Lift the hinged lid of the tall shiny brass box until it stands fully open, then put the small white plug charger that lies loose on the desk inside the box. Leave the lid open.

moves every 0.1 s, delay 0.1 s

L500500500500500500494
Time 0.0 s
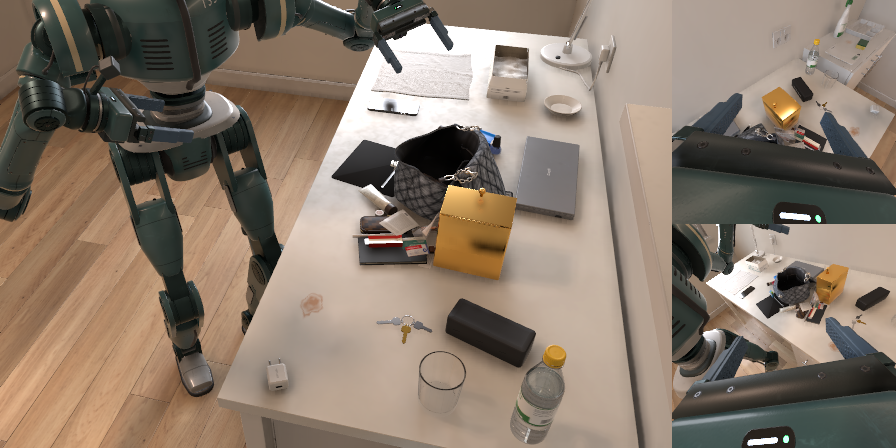C541 R430644483573544552557501418110e346677475 L544645542547548425412520457110e514672636

L502505498501500501500
L506512494502499502484
L511522488502499503500
L514532483502499505480
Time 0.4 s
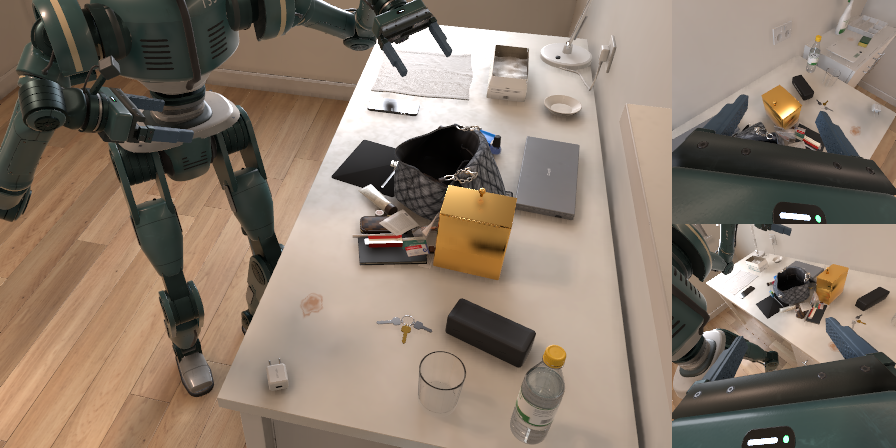C541 R430644483573544552557501418110e346677475 L546649541546550427412519457091e514672636

L517540480503498507500
L520543479505498507476
L523544480506498508500
L525544482508497509476
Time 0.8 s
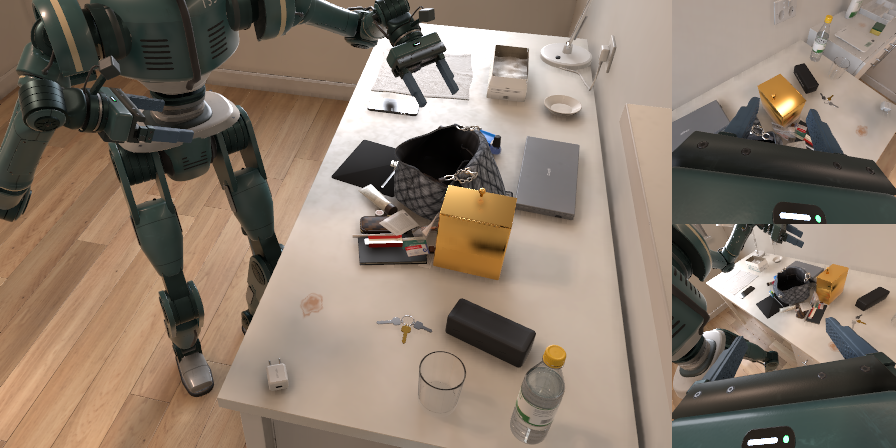C541 R430644483573544552557501418110e346677475 L554668532542559432411512456058e517669635

L527544484509497510500
L528543485510497511491
L527542486510496511500
L525539486509496510500
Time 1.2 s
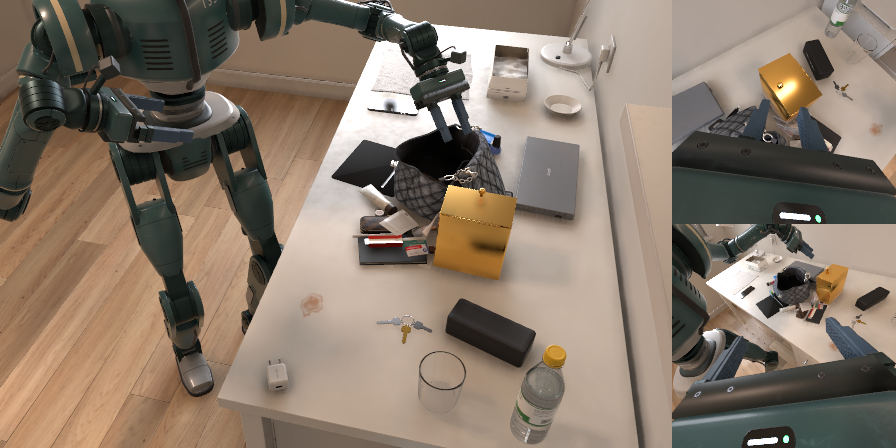C541 R430644483573544552557501418110e346677475 L566686525535574443412505452040e526661627

L519532487507498508500
L512523488504499506500
L505513492502500504500
hold
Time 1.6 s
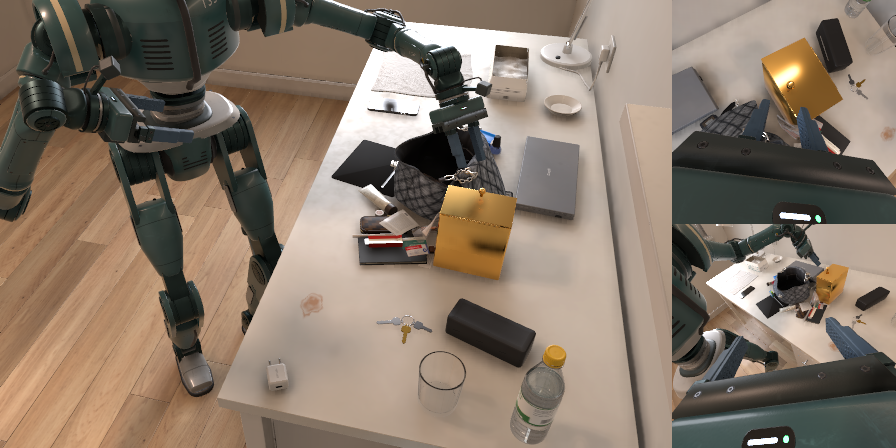C541 R430644483573544552557501418110e346677475 L571696521529581449413500451040e529664619

hold
L500500499499500500497
L503503494500500500497
L505506488
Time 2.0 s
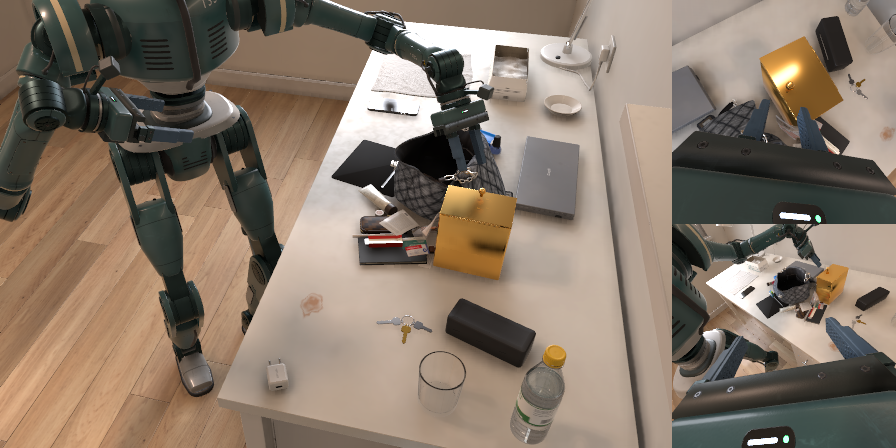C541 R430644483573544552557501418110e346677475 L572697520528581449413500451040e529666616

L507510481
L508514477
L507515479499499499494
L506513484499499499492
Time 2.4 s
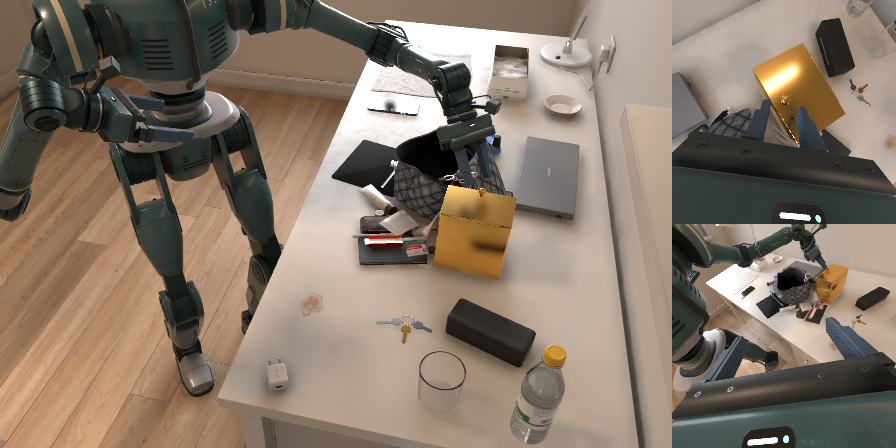C541 R430644483573544552558501418110e346677475 L574702512529581449413500451031e529671607

L505511490
L504509494
L502505497500500500500
hold
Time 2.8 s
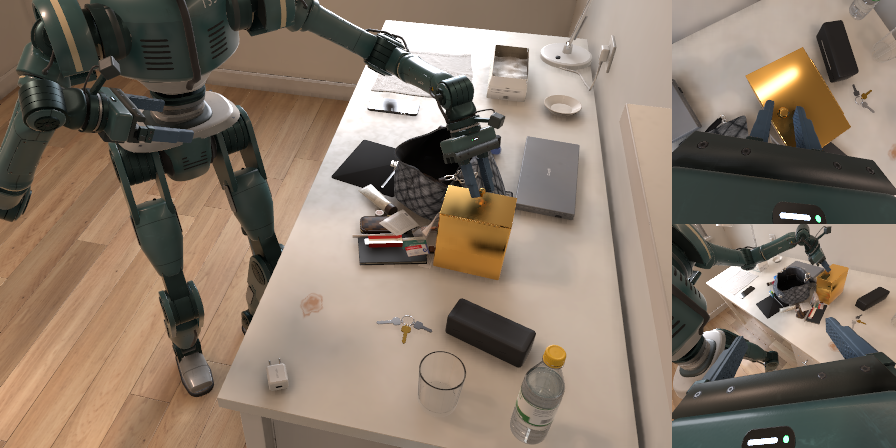C541 R430644483573544552558501418110e346677475 L576706508529581449413500450029e528672604

hold
L500501500500500500480
hold
hold
hold
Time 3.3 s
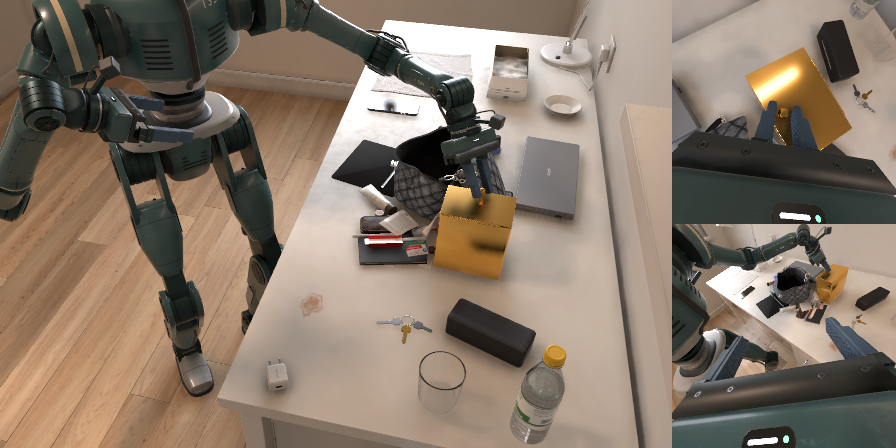C541 R430644483573544552558501418110e346677475 L576706508529581449413500450017e528673603

hold
hold
hold
hold
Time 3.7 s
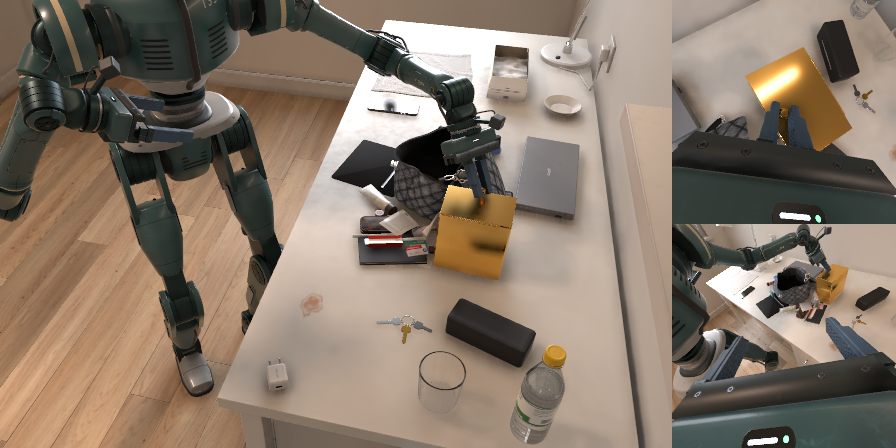C541 R430644483573544552558501418110e346677475 L576706508529581449413500450014e528673603

L499497499502500498500
L499494499505501496500
L499490497507501493500
L499487496509501490500
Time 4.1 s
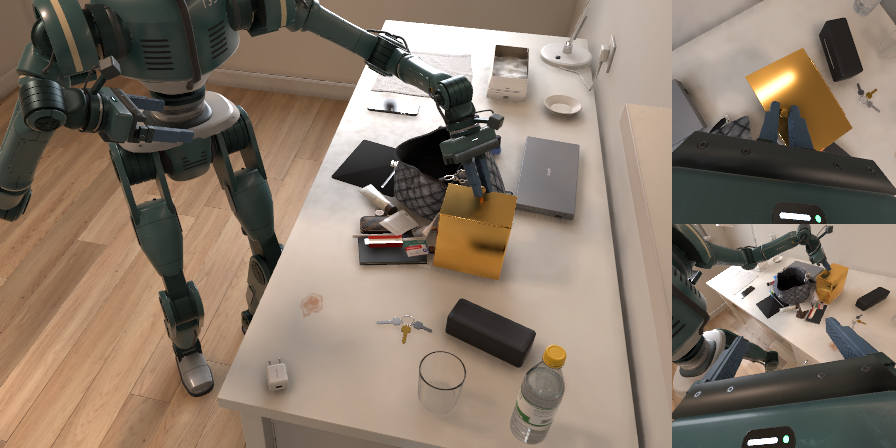C541 R430644483573544552558501418110e346677475 L576705508532582453413506451014e528672602

L498485494510502487500
L497483492511503486500
L497483490511504485500
L496484488511506485500
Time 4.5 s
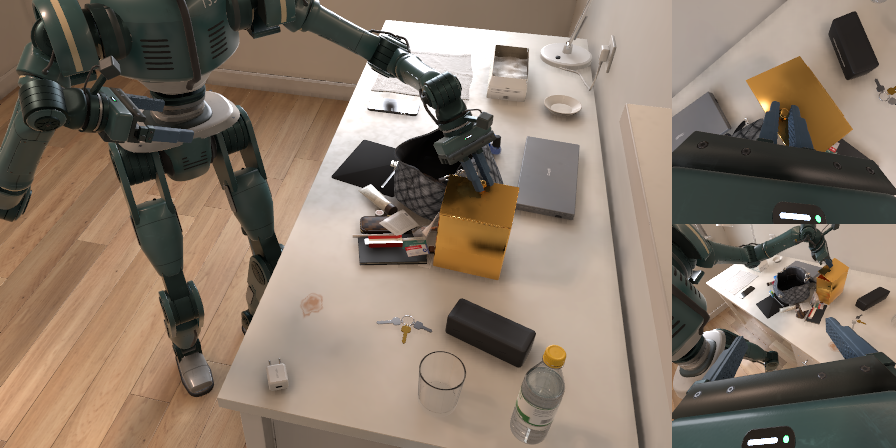C541 R430644483573544552558501418110e346677475 L575699506546581464415529456014e530670597

L496486487511507486500
L495489486511507487500
L495491485512507488500
L494493484514507489500
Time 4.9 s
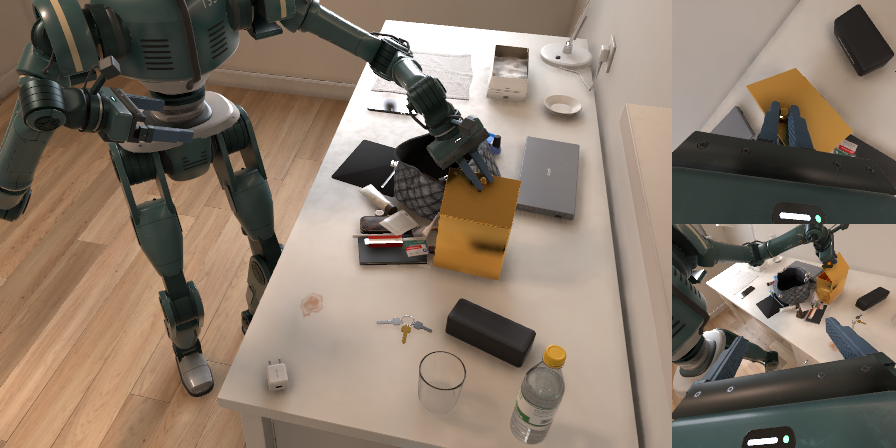C541 R430644483573544552558501418110e346677475 L574693501560575472420552471014e531668589

L494495483516507491500e502488474
L494497484516506492500e503483473
L494499485517504493500e502480472
L494500486518503494500e500479469
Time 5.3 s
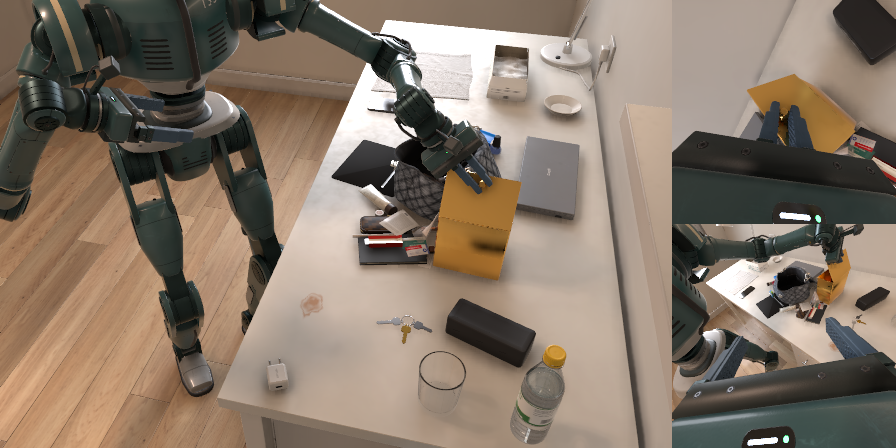C541 R430644483573544552557501418110e346677475 L572690493569571485428569493014e532662576

L494502486519502494500e498478467
L495503487519501495500e495478466
L495505487518500495500e491480465
L495507487518500495500e487483464
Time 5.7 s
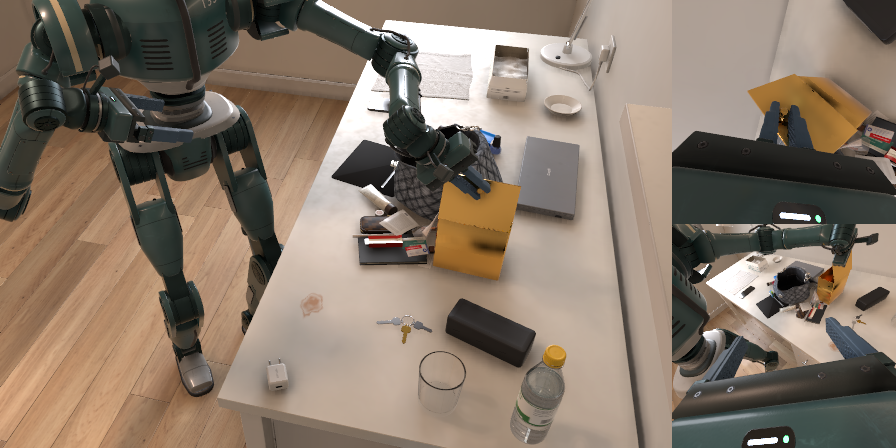C541 R430644483573544552557501418110e346677475 L570689488576565503435575513014e530652561

L495509488519500496500e483486464
L496510489519500496500e480489464
L496511490517499497500e478491468
L497509492514499497500e478496472
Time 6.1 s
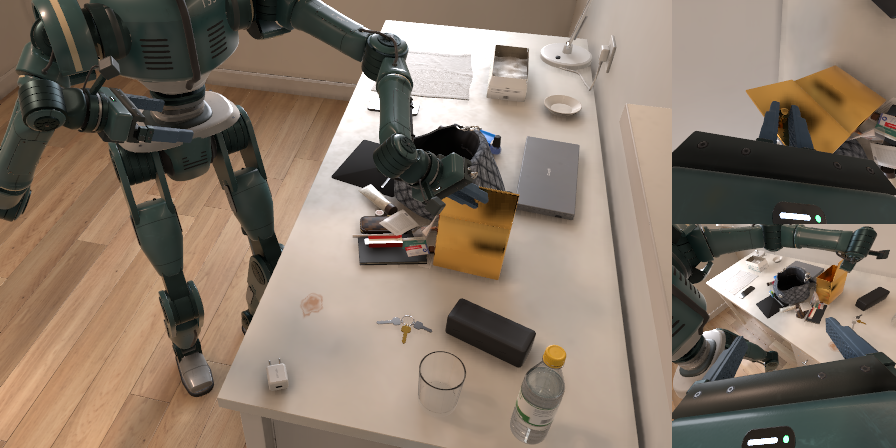C541 R430644483573544552557501418110e346677475 L568690483580558517440574531014e524648550

L498508495510499498500e482498479
L499507497507500499500e487500485
L499506499504500500500e493501492
Le498501498
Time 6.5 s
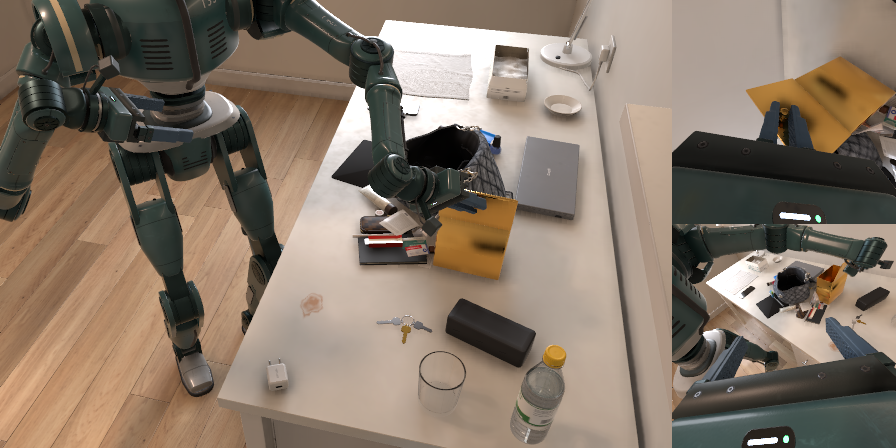C541 R430644483573544552558501418110e346677475 L567691481582551525443572540014e516646540

hold
L500506501
L500500500500500500500
hold
hold
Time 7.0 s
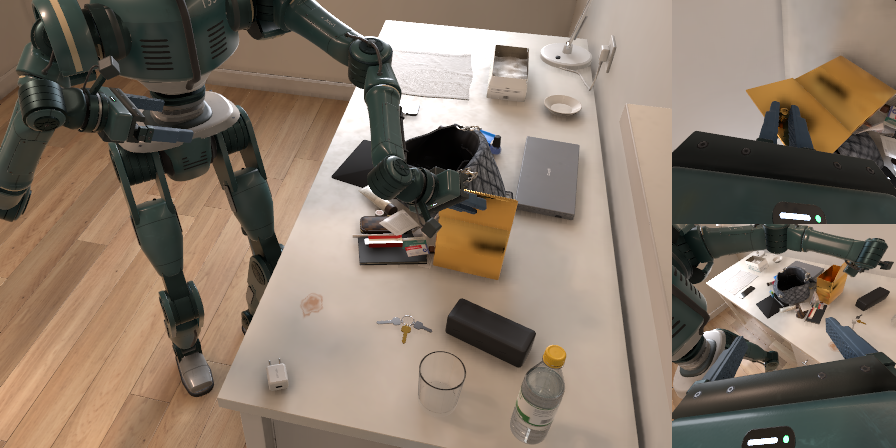C541 R430644483573544552558501418110e346677474 L567691481583551525444572540014e516646540

hold
L500501499500500500514
hold
L500501500
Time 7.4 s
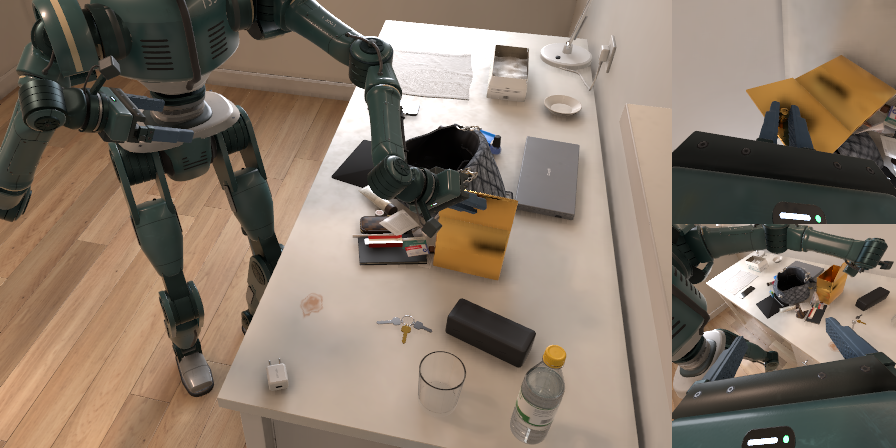C541 R430644483573544552558501418110e346677474 L568691481582551525443572540021e516646540

hold
hold
L495502495499501502500
L490504489496503505508e500494499
